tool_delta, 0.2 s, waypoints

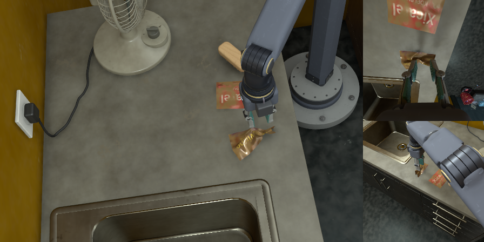R 21 1100 581, 0 100 -1, 97 0 24, 30. Camera 1171, -12 88 47, 99 14 0

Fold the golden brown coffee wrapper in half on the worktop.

R500500501500500500500
